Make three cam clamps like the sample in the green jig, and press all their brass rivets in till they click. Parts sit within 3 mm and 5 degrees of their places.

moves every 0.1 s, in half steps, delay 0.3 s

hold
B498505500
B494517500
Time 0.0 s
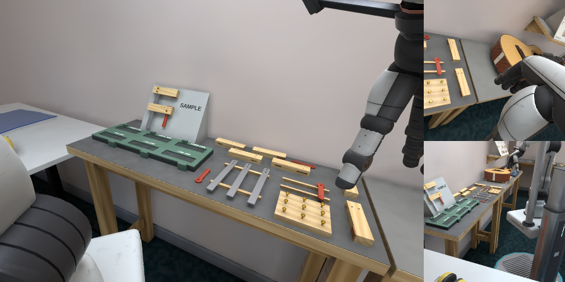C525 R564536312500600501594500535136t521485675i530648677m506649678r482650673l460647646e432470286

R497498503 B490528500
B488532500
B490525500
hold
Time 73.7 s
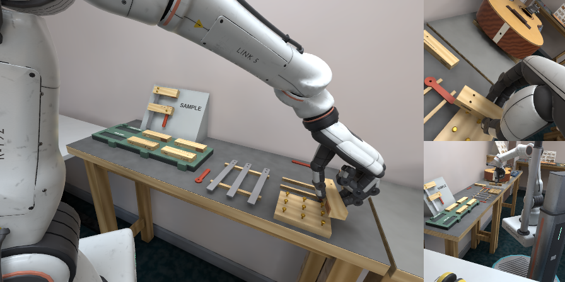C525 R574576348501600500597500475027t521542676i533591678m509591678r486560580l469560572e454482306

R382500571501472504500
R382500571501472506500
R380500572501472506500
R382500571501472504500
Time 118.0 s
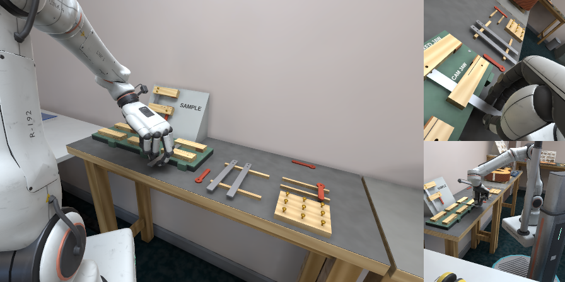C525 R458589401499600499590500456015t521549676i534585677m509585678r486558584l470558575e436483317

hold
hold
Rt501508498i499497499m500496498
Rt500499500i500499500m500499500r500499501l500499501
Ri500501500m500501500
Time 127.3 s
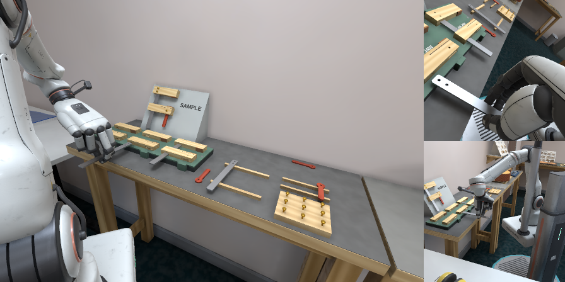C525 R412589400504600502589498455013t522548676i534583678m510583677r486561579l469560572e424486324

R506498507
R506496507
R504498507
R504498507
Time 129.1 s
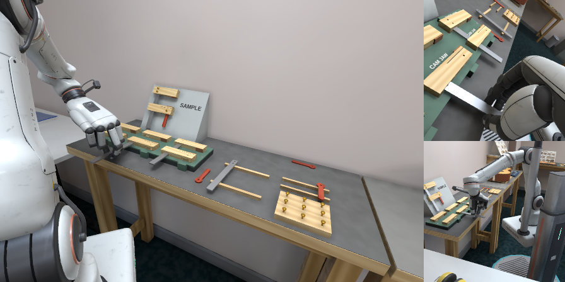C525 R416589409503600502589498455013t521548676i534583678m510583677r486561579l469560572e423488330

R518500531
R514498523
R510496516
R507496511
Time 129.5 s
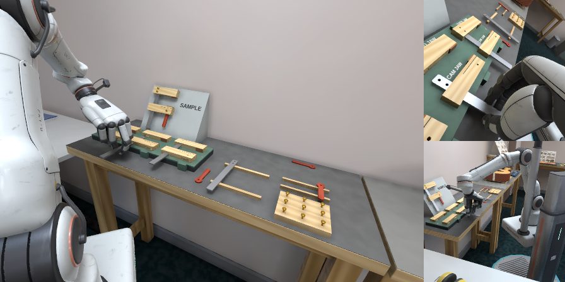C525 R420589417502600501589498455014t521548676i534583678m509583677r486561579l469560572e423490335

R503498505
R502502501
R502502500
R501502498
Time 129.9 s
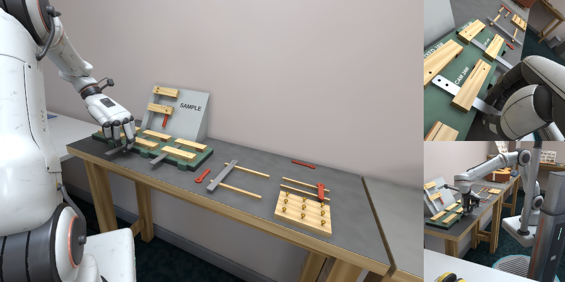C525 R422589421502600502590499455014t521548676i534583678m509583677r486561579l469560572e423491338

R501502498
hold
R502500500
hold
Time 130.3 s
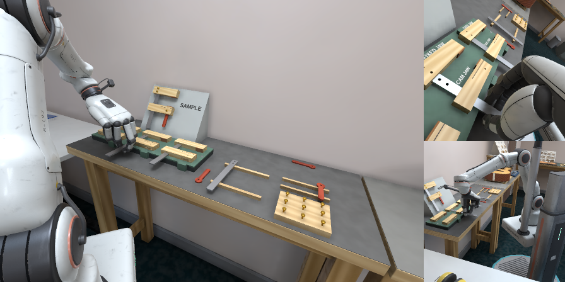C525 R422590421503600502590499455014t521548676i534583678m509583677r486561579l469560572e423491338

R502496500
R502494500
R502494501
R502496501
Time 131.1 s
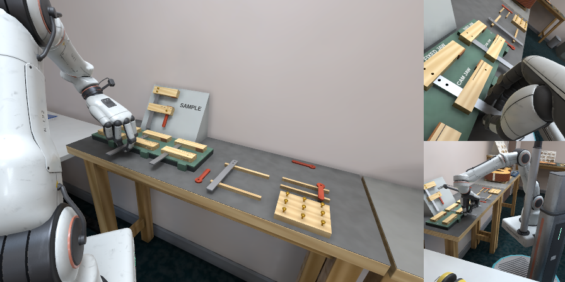C525 R422589422503600502590499455014t521548676i533583678m509583678r486561579l469560572e423492338

Rt500499500i500501500m500501500
Rt500499500i500501500m500501500
Rt500499500i500502500m500502500
Rt500499500i500502500m500502500
Rt500496499i500505499m500505499r500499502l500499502
Rm500504500
Rt500498500i500503500r500497508l501497507
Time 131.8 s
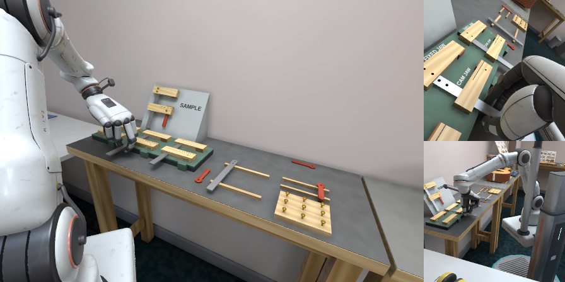C525 R422589422503600502590499455019t521545677i534585679m509586678r486561579l469560572e423491338

Rr500498505l501498504
Rr500498509l501498508
R498500492498500500500t500501500r500499507
R494500483r500499507l501499506
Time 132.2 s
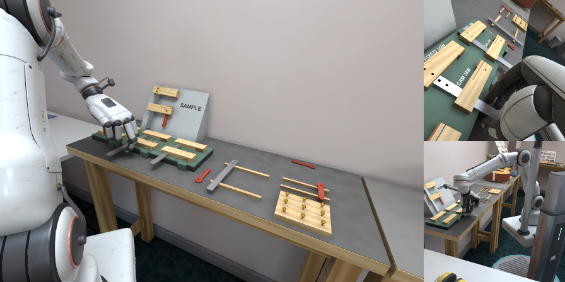C525 R422589422503600502590499455027t521542676i534590678m509590678r486559584l469557576e423491338

R489498474497500503500
R485498467497500505500
R486498470
R491500480499500502500
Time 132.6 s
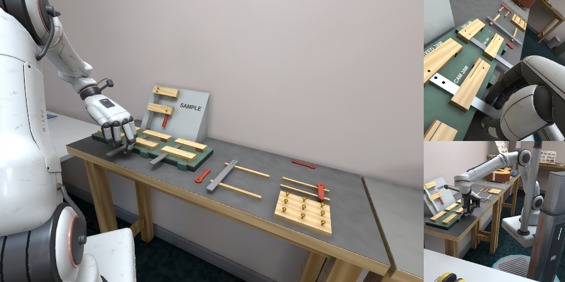C525 R421589419502600501590498456026t521543677i534590678m509590678r486557593l470555583e423491338

R496498491
R501498496498500500500
hold
Rt500503500i500496500m500497500
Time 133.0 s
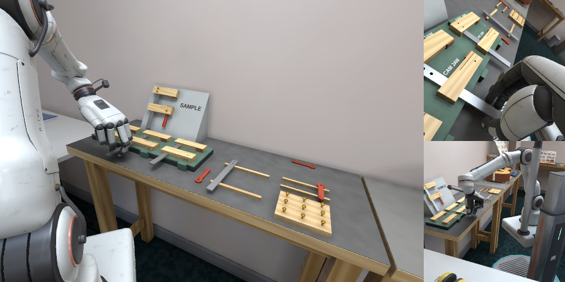C525 R418589414500600500590500456026t521543677i534590678m509590678r486557594l470555584e423489334

Rt500505500i500494500m500495500
Ri500494500m500495500
Rt500504500m500496500
Rt501503499i499497499m500499499
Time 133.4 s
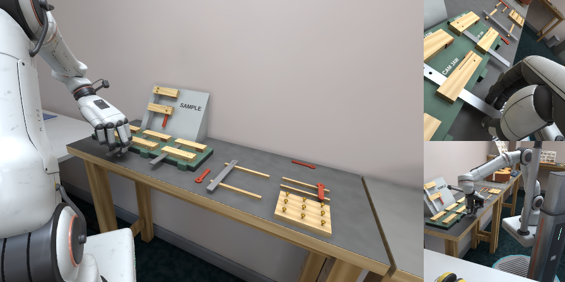C525 R419589414500600499590500456023t521544677i534588678m509589678r486557594l470555584e423489334

Rt501510497i499494498m500496498r500501496l500501497
Rt502517495i498491497m500493497r500500496l501500496
R503500503t502517495m499493497r500500496l501501496
R507500511t502518495i498490497m499492497r500500496l501501496
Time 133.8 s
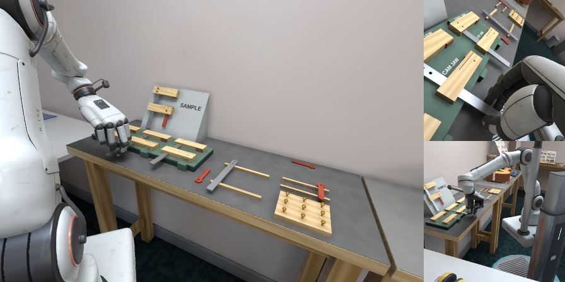C525 R419589414500600499590500456017t521546677i534585678m509585678r486557594l470555584e423489334

R511498520m499491497r499500496
R515498525r499500496l500501497
R514500523m500492497r500501496l500501497
R511500518t502517495i499491497m500493497r500501496l500501497
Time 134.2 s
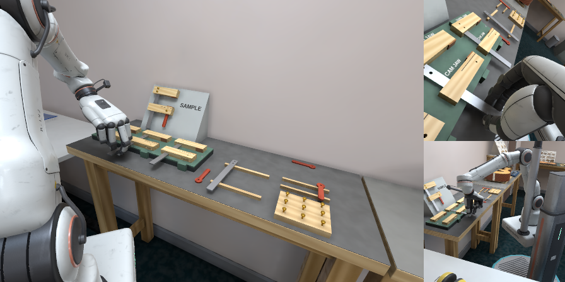C525 R420589416500600499590500456015t521548676i533584678m508584678r486557587l470557578e423490336

R507498511t502515495r500501496l500501497
R505500505t501514496i499492497m500494497r500501496l500501497
Rt501513496
Ri499493498m500495498r499502498l500501498
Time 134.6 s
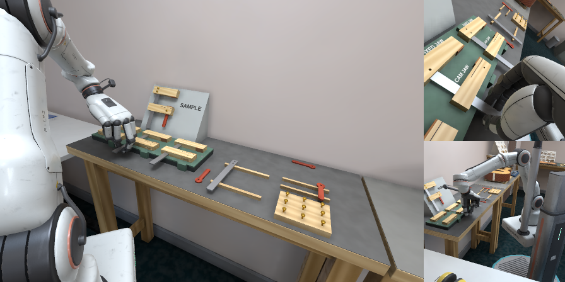C525 R422589421500600499590500456015t521548676i533584678m509584678r486558583l470558575e423492339

Rt502515496i499492498m499494498r499502499
Rt502517495r499502499
Rt501513496i499493498m500495498
Rt500504499i499498499m500498499r500499500
Rt500499500i500501500m501500500
Rt500499500i500502500m500501500
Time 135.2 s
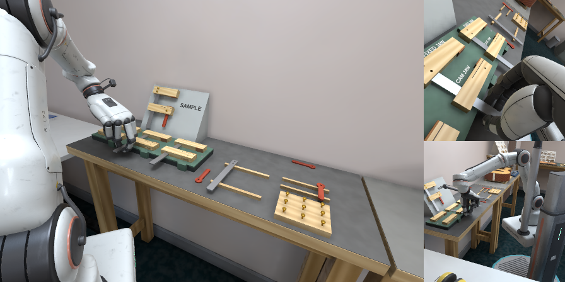C525 R422589421500600499590500456015t521547676i534584678m509584678r485561579l469560572e423492339

Rt500498500i500502500m500502500
Rt500498500i500502500m500503500
Rt500496500i500504500m500505500
Ri500505500r500500502l500499502
Rt501499500r500497504
Rt501500500r500498508l501497507
R500496500t501499500i500502500m500502500r500499506l501498504
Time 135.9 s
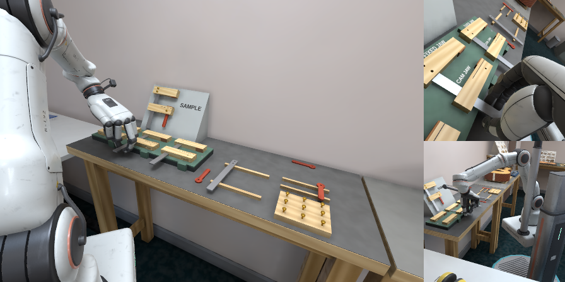C525 R422589421500600499590500456022t520544677i534587678m509588678r486559580l469560572e423492339

R501490498t500498500i500502500m500503500r500500504l501498508
R503484495t500498500r500500503
R515476492r500500503l501499506
R528470489r500500503
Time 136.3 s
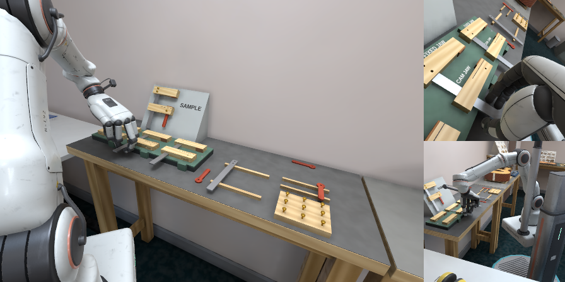C525 R422589421500600499590500456027t521542677i534591678m509591678r486557587l469557578e423492339

R552464479500502500500r500500503
R573466469r500500503
R595472459500502500500
R614480453
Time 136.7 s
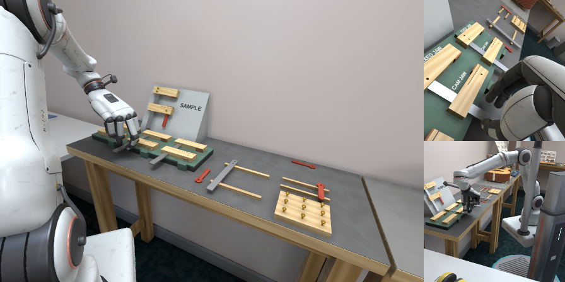C525 R426583419500600500590500456031t521540676i534593678m509593678r486557591l470555584e427489334

R623488448498502499500
R627494447498504499500
R625498448
R625500448499502496500
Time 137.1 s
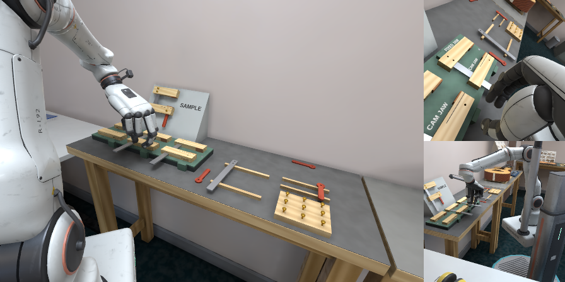C525 R445579412499600500589501455031t521540676i534593678m509593678r486557593l470555585e433485325

R627502447499502496500
R625504448499504496500
R621510449
R614518453499504496500
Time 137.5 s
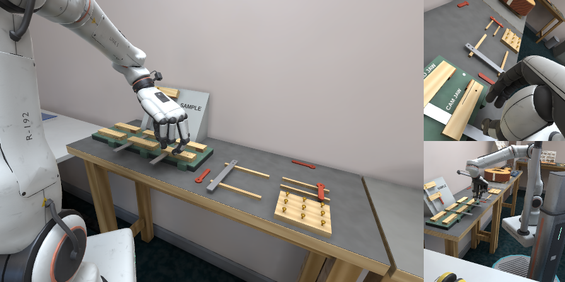C525 R473578401498600500588502453031t521540676i534593678m509593678r486557593l470555585e438482313

R597522459
R577522468
R552516477
R531512486
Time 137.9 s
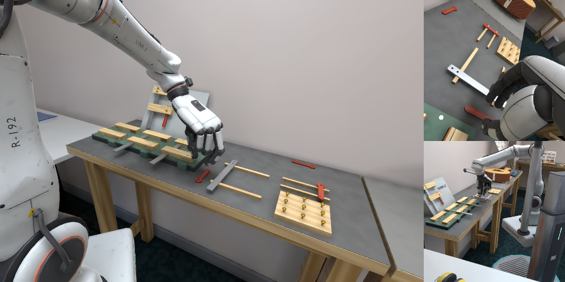C525 R499580391497600500587502451031t521540676i534593678m509593678r486557593l470555585e441481309

R515506494501500496500
hold
R500498498
hold
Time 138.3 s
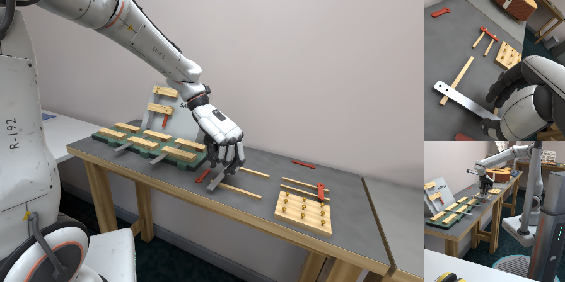C525 R512584386498600500587502451031t521540676i534593678m509593678r486557593l470555585e443481309

hold
hold
hold
R499498496
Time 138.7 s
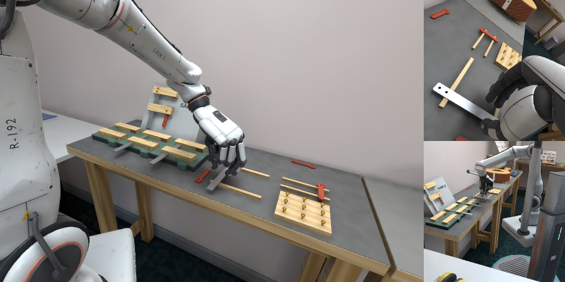C525 R512585386499600500587501451031t521540676i534593678m509593678r486557593l470555585e443481309

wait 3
R500506500
R500516500
R500528498
R500532498
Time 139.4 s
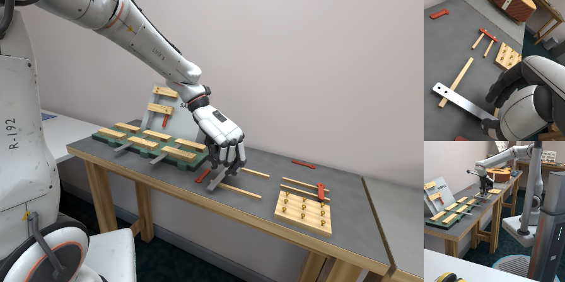C525 R512585385499600500587500451031t521540676i534593678m509593678r486557593l470555585e443481309

R500528498
R499520496
hold
R500500498
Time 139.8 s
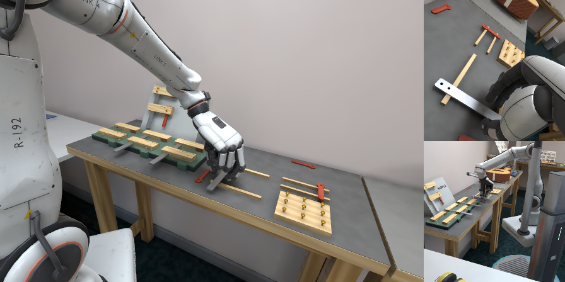C525 R512590386499600500587500451031t521540676i534593678m509593678r486557593l470555585e444482311

Rt500503500i500496500m500497500
Rt500508500i500491500m500491500
Rt500512500i500488500m500488500
Ri500493500m500495500
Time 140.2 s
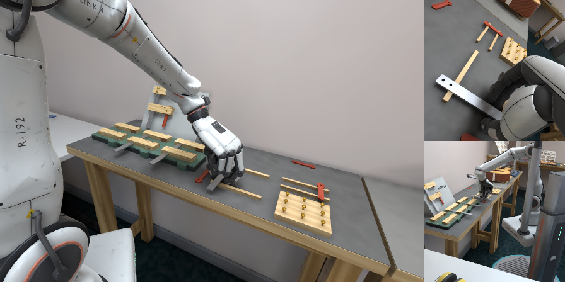C525 R512593385499600500587500451031t521540676i534593678m509593678r486557593l470555585e444482312

Rt500499500i500497499
Rt502513495i498492496m499493496r500500498l500500498
Rt503527489i497485494m499486493r500500496l501500496
Rt505538484i496481493m499482491r500500496l501501496
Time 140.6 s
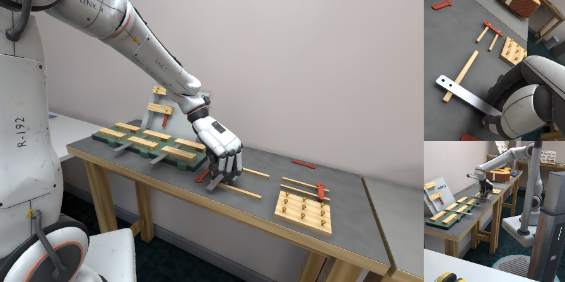C525 R512593385499600500587500451017t521547677i534585679m509585679r486557593l470555585e444482312

R501498498t505538484i497481493r500500496l502501496
Ri497480492m498482491r500500496l501501496
Rr500501496
Rr500501496l500501497
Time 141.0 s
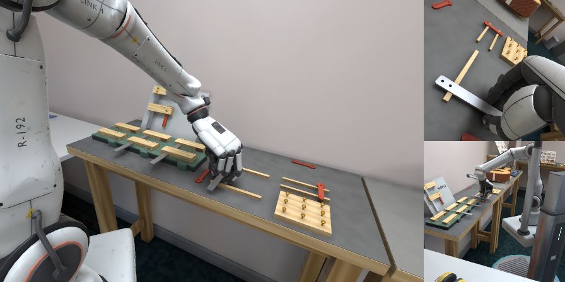C525 R512593386499600500587500451014t521549676i533583678m509584677r486557589l470556581e444482312

Rr500501496l500501497
R500496498
R500490498r499501497l500501497
R500482498
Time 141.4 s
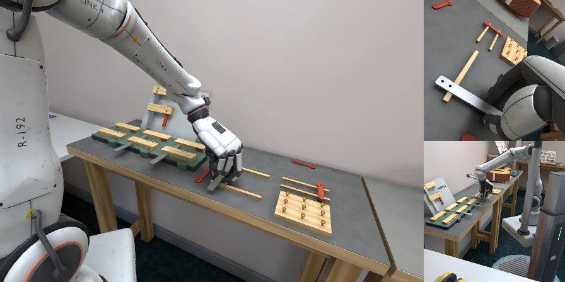C525 R512593385499600500587500451013t521549676i534583678m508584677r486558585l470557577e444482312

R500466498m500482492r499502498l500501498
R500454498
R500448498
R501450498r500502498l500501499
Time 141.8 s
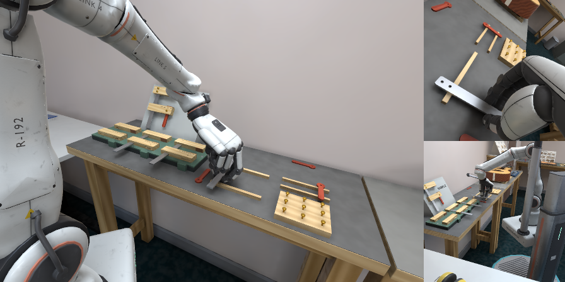C525 R512591385499600500587500451013t521549676i534583678m508584677r486558581l469558574e444482312

R502460500
R500478498
R500490498
hold
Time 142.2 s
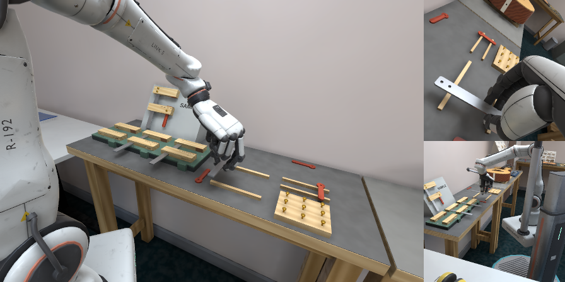C525 R512580386499600500587501451013t521549676i534583678m509584678r486560580l469559572e442481308

hold
B500500501
B500500509
B500500523
B500500538
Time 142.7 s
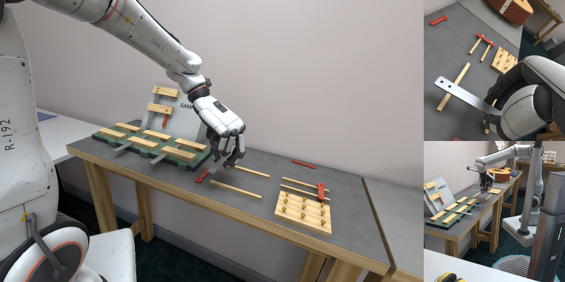C525 R512578386499600500587501451013t521549676i534583678m509584678r486561579l469560572e442481307

B500500551
B500500561
B500500568
B500500566
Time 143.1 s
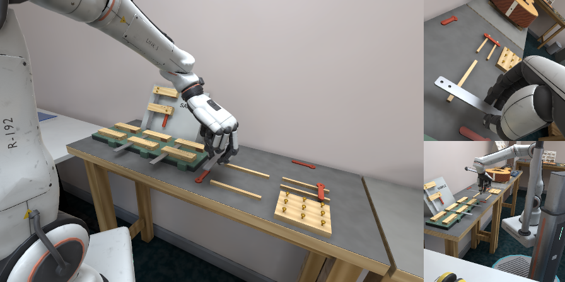C525 R506578391499600500590501457013t521549676i534583678m509584678r486561579l469560572e441481308

B500500563
B500500555
B500500543
B500500528
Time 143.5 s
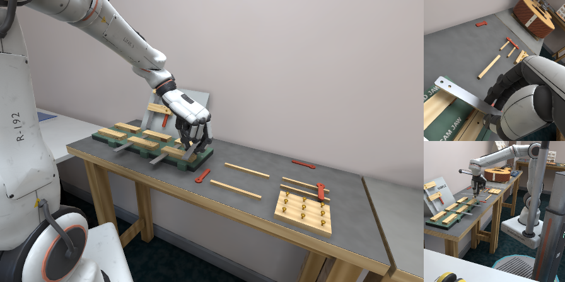C525 R485578406499600499597500475013t521549676i534583678m509584678r486561579l469560572e438481312

B500500511
hold
hold
R489498499500502500500 B500500500
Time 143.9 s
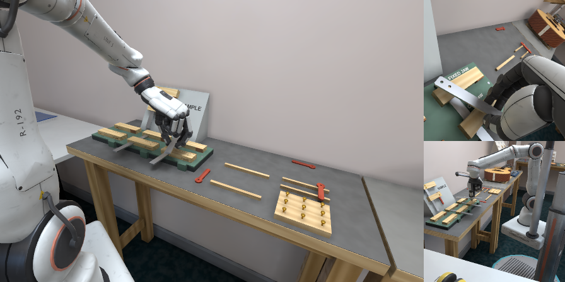C525 R470578413500600499599500488013t521549676i534583678m509584678r486561579l469560572e435481313

R475496500
R453496502500504500500
R433496503500508500500
R409496507500512500500
